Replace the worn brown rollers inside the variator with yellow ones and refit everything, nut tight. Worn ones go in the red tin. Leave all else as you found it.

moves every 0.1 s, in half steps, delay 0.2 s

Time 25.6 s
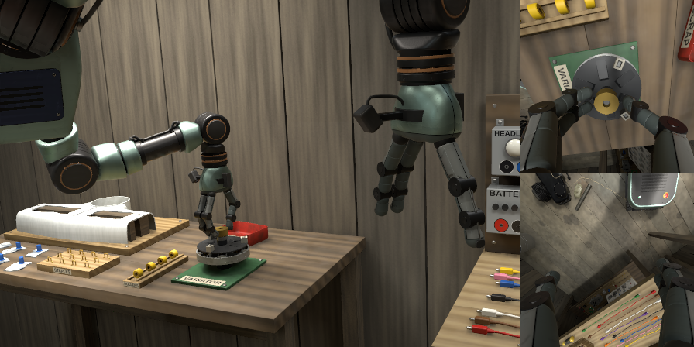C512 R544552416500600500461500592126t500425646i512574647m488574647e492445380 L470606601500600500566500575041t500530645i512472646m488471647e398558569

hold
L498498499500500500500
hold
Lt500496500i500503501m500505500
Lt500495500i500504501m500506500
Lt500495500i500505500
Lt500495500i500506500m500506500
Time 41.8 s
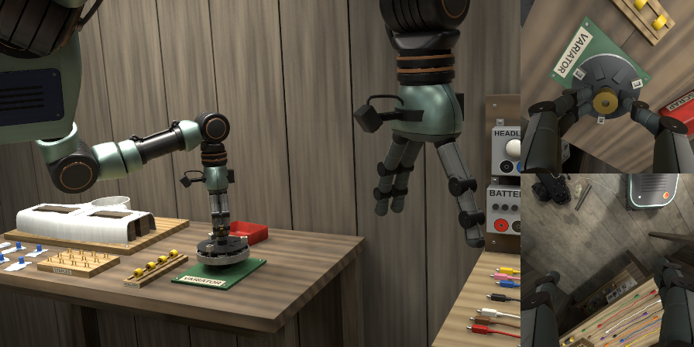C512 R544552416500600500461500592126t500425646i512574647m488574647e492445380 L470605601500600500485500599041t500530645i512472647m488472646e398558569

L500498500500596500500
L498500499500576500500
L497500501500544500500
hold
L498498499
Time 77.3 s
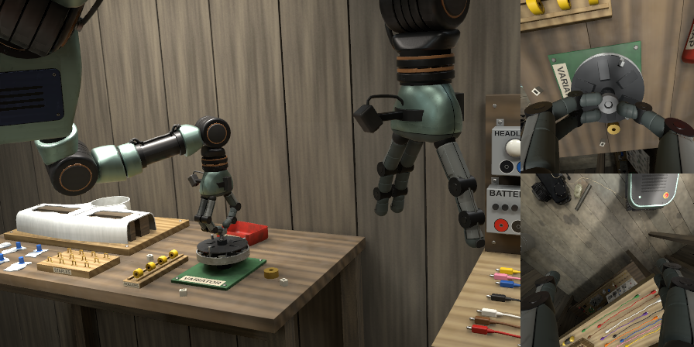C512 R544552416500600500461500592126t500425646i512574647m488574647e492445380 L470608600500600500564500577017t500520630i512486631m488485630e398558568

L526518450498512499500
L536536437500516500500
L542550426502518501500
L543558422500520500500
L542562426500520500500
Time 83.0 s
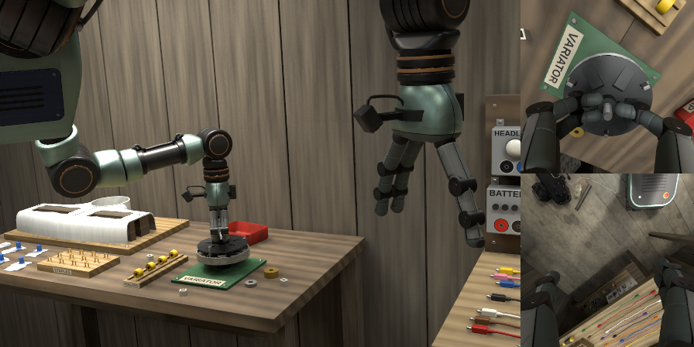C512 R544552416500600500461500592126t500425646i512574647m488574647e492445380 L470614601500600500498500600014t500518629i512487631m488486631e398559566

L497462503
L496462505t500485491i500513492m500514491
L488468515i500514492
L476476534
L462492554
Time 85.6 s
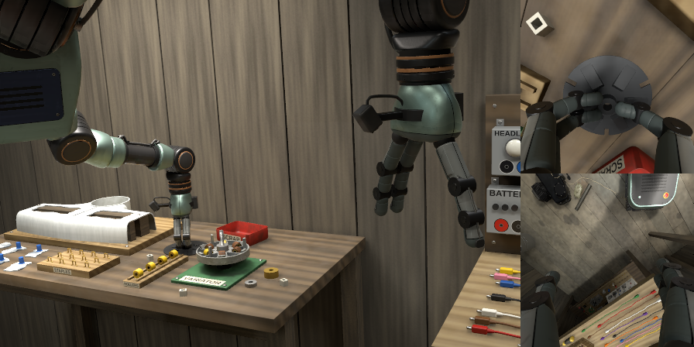C512 R544552416500600500461500592126t500425646i512574647m488574647e492445380 L442630644500600500499500600014t500518630i512487631m488486631e393545588

L498490499t500507500i500490500m500491500
L497480501501498498500t500514502i500484500m500485500
L498472499i500485501m500486501
L503466493500498500500t500507501
L512460481498498499500
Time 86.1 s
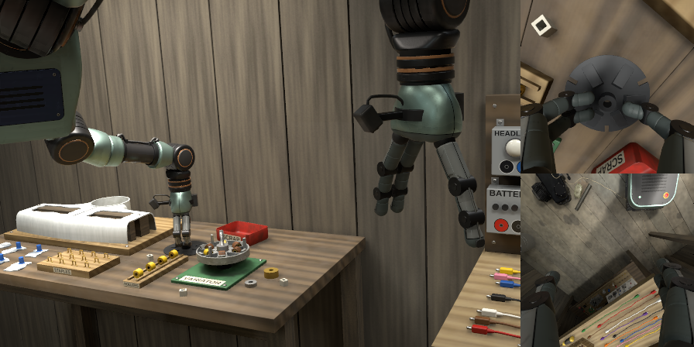C512 R544552416500600500461500592126t500425646i512574647m488574647e492445380 L442628644500600500499500600039t500530631i512474631m488474632e391545588

L524456466m500498500
L534454453
L546454437499502497500
L555454425499504497500
L560454418499504497500
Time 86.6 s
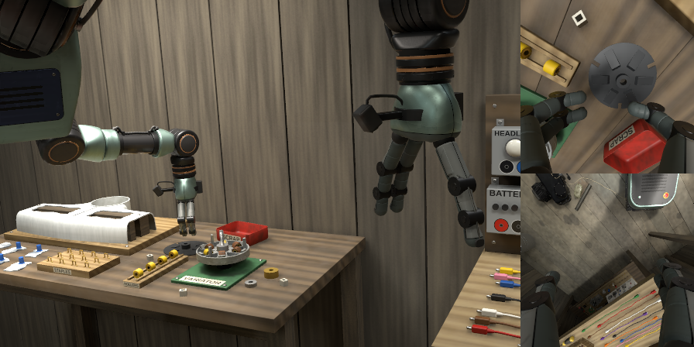C512 R544552416500600500461500592126t500425646i512574647m488574647e492445380 L448618636501600500498500600050t500534631i512467632m488467632e387545588

L563460417497504497500
L563466415
L563474415498504499500
L565480416499504497500
L563488417497504497500
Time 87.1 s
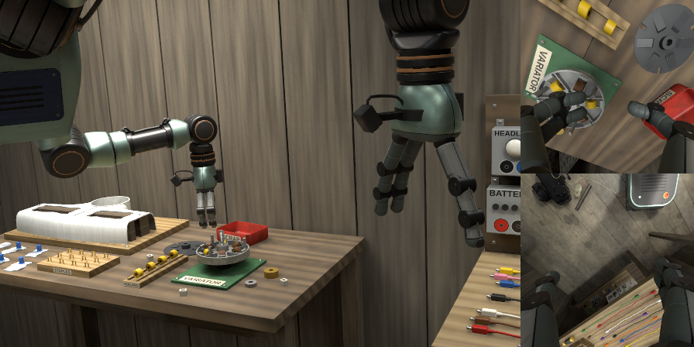C512 R544552416500600500461500592126t500425646i512574647m488574647e492445380 L465608615503600499502501600050t500534631i512467632m488467632e391551581

L550498432
L539506444498502499500
L524514466
L511518483501502498500
L502518494
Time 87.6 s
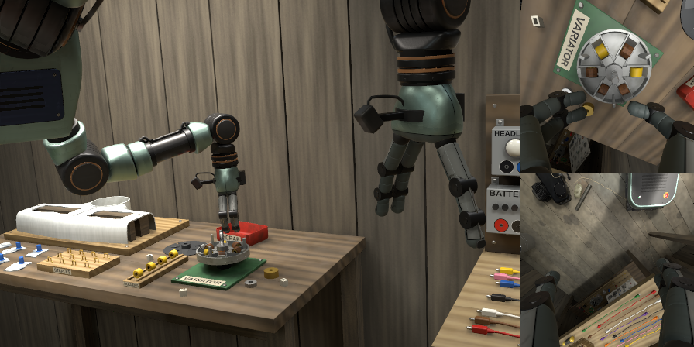C512 R544552416500600500461500592126t500425646i512574647m488574647e492445380 L479607597504600497504503600050t500534631i512467632m488467632e403558567

L498512499
L497506501
hold
hold
hold
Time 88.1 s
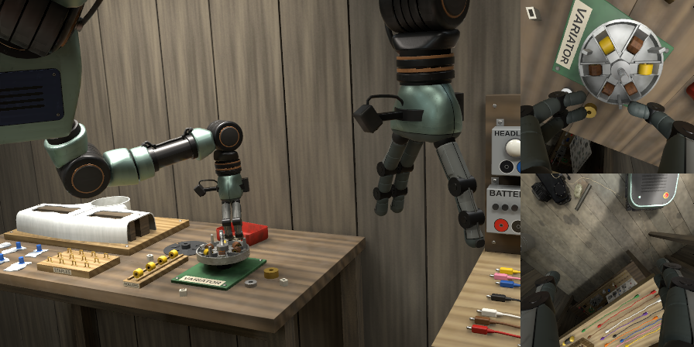C512 R544552416500600500461500592126t500425646i512574647m488574647e492445380 L480610596505600498505502600050t500534631i512467632m488467632e405559564

Lt500489503i500507504m500507504
Lt500486503
Lt500485502i500507504m500507504
Lt500484501i500507504m500501504
Lt500487500i500508503m500498504
Lt500492500i500508503m500496504
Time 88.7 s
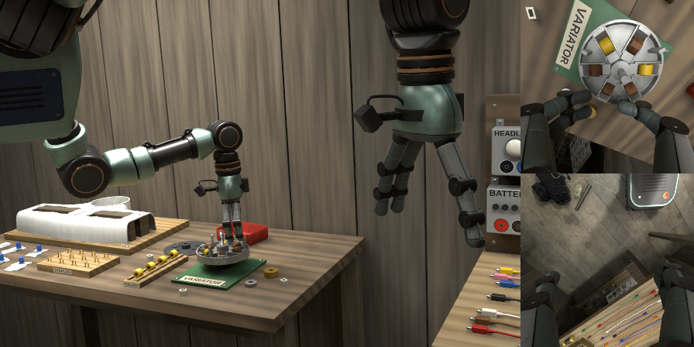C512 R544552416500600500461500592126t500425646i512574647m488574647e492445380 L480610596505600498505502600029t500519634i512474637m488473637e405559564

Li500508503m500496504
Li500508502m500495503
Lt500501502i500506503m500495503
Lt500502504i500502503m500494503
Lt500505507i500498504m500494503
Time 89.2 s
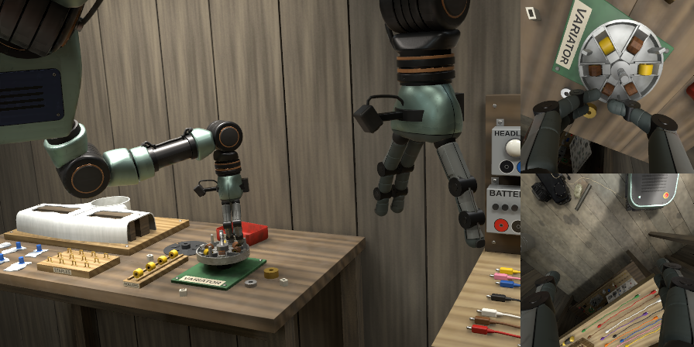C512 R544552416500600500461500592126t500425646i512574647m488574647e492445380 L480610596505600498505502600016t500509635i512485642m488467643e405559564

Lt500509508i500496503m500495502
Lt500503503i500498501m500498501
Lt500503502i500499501m500498500
L498500499t500503502i500499501
L500504500t500503502m500499500
L500508500
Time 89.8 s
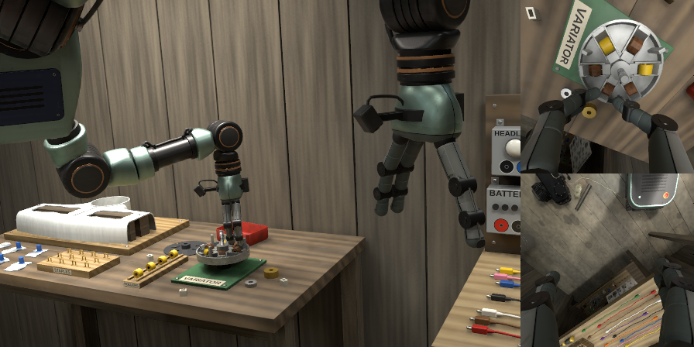C512 R544552416500600500461500592126t500425646i512574647m488574647e492445380 L480610596505600498505502600028t500516643i512483646m488460646e405559564

L498510499
L498514499
L498516499498498499500
L498516499
L497514501500500500500
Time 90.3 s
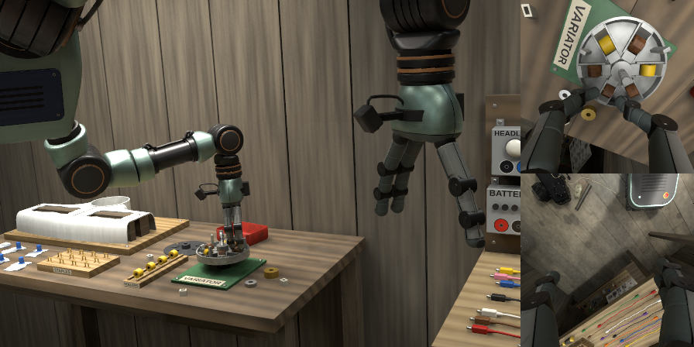C512 R544552416500600500461500592126t500425646i512574647m488574647e492445380 L480613596505600498505502600032t500519645i512482647m488459646e405560563

L497510501
hold
hold
hold
Lt500496500i500503500
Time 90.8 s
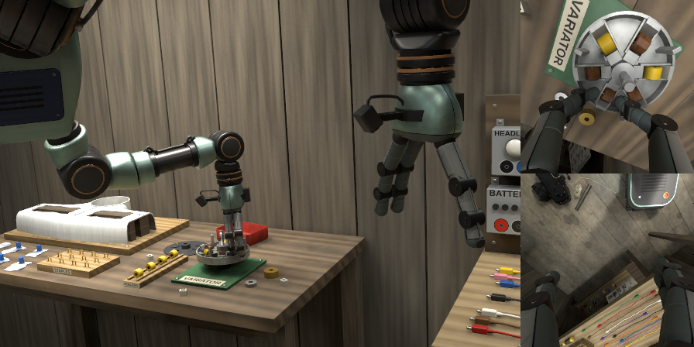C512 R544552416500600500461500592126t500425646i512574647m488574647e492445380 L480616596505600497505502600032t500519645i512482647m488459646e405560563

hold
Lt500496500i500503500
Li500504500
Li500504500
hold
Lt500498500i500504499
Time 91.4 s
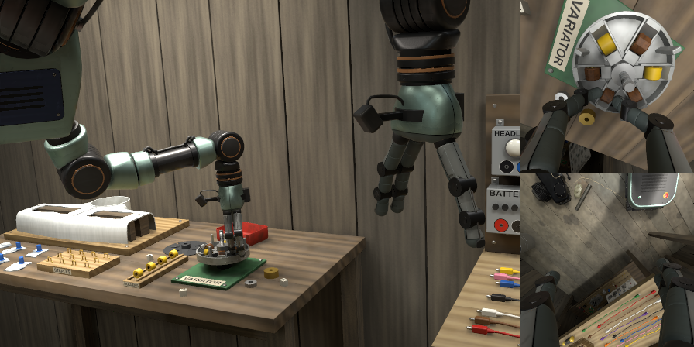C512 R544552416500600500461500592126t500425646i512574647m488574647e492445380 L480616596505600497505502600026t500515645i512486647m488459646e405560563

Li500505499
Lt500497501i500505499
Lt500496500i500506498
hold
Lt500496498
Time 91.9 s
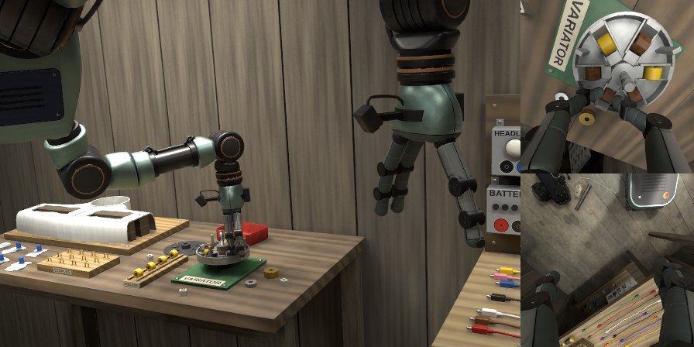C512 R544552416500600500461500592126t500425646i512574647m488574647e492445380 L480616596505600497505502600024t500515646i512488647m488459646e405560563

hold
L498496499
L498490499
L498480499
L497472501
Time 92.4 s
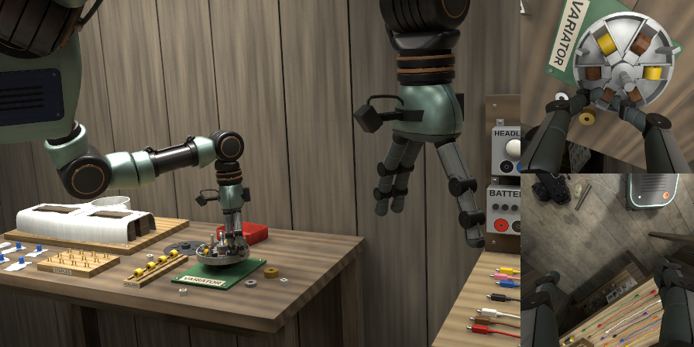C512 R544552416500600500461500592126t500425646i512574647m488574647e492445380 L480616596505600497505502600023t500514646i512488647m488459646e405560563

L497468507500498500500
L497466518503494499500
L496472537505488498500
L494482560510482497500
L491492583512476496500
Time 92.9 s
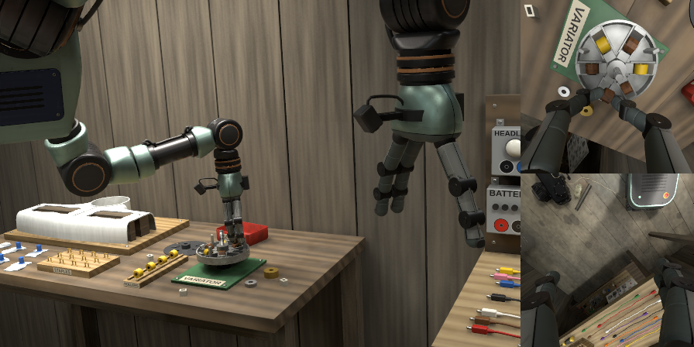C512 R544552416500600500461500592126t500425646i512574647m488574647e492445380 L480609598505600498503502600023t500514646i512488647m488459646e405559565

L489496599515470495500
L491498606516468493500
L488500611516466491500
L490500612517466490500
L489502610517466490500
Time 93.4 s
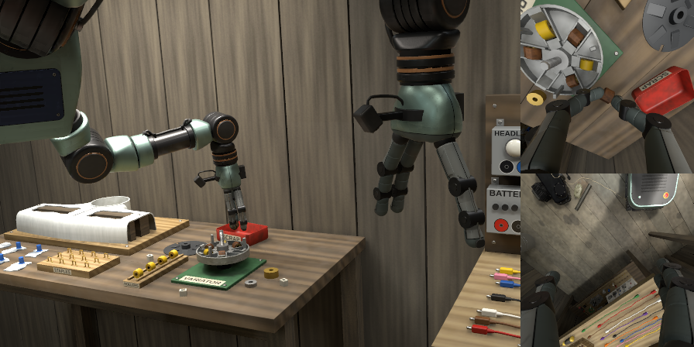C512 R544552416500600500461500592126t500425646i512574647m488574647e492445380 L478607622508599512477490597023t500514646i512488647m488459646e404554575

L490502608517468490500
L489504603515468489500
L492510587513474488500
L493518566511480489500
L495524541507488494500
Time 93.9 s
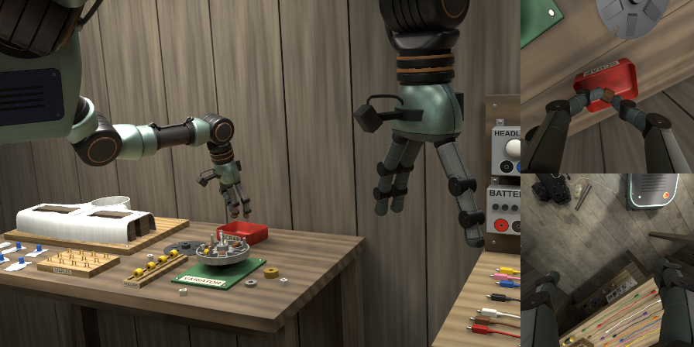C512 R544552416500600500461500592126t500425646i512574647m488574647e492445380 L476608649511596527451482585023t500514646i512488647m488459646e407547584

L496526520503494497500
L498522506503498499500
L498516499
hold
L498500499
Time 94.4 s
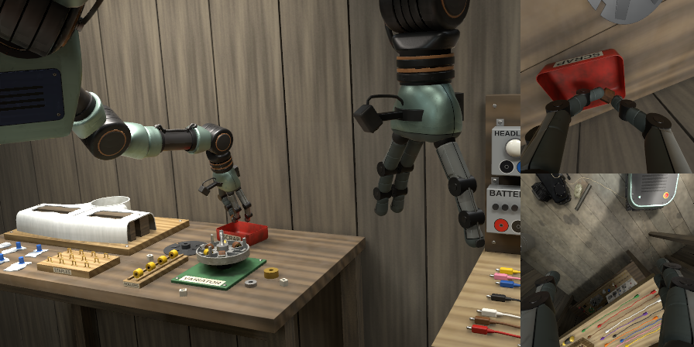C512 R544552416500600500461500592126t500425646i512574647m488574647e492445380 L475615659512594533441480578023t500514646i512488647m488459646e412544586

hold
L498498499
hold
hold
hold
L499498497
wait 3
L498502499
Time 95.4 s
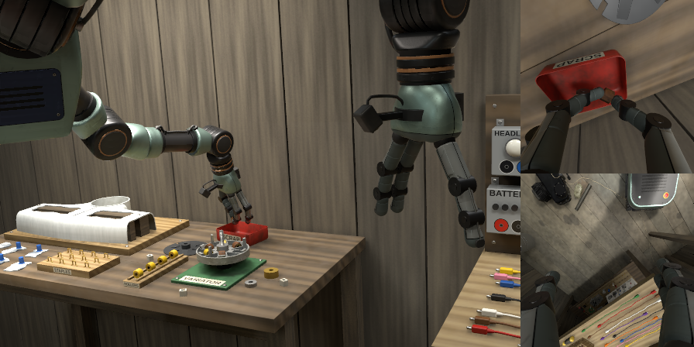C512 R544552416500600500461500592126t500425646i512574647m488574647e492445380 L476615659513593533441480578023t500514646i512488647m488459646e412544585

L498508499
L499518497
L499526497
L499530497
L498528499
L498518499
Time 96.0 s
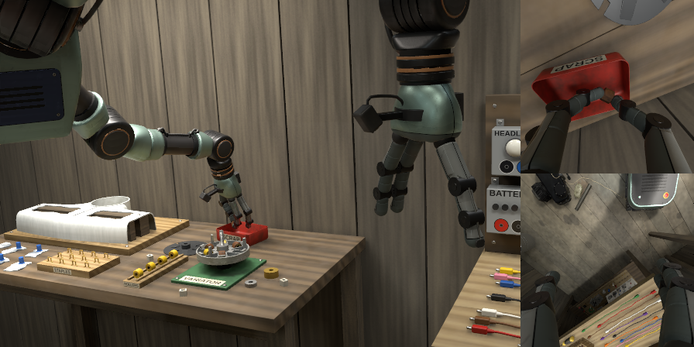C512 R544552416500600500461500592126t500425646i512574647m488574647e492445380 L476619659513593533441480578023t500514646i512488647m488459646e414544585

L498510499
hold
hold
hold
Lt500503499i500497500
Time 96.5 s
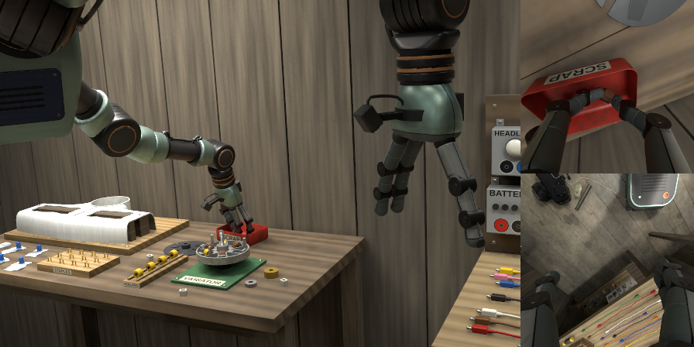C512 R544552416500600500461500592126t500425646i512574647m488574647e492445380 L476624659513593533441480578023t500514646i512488647m488459646e417542585

hold
Lt500503499
Lt500505500i500497500
Li500497500
Lt500502501
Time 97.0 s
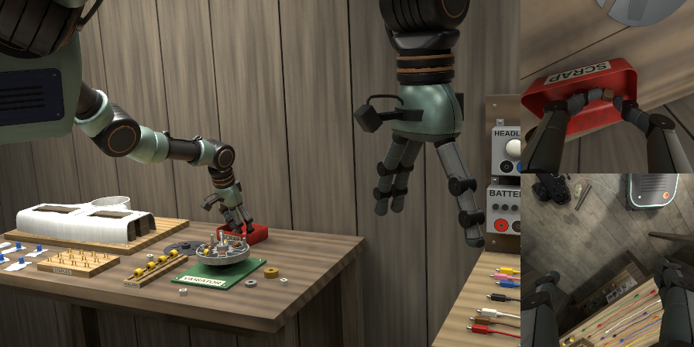C512 R544552416500600500461500592126t500425646i512574647m488574647e492445380 L476624659513593533441480578027t500516645i512485647m488459646e417543585

hold
Lt500499500
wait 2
L498494499
L498488499
L498478499
L497470497
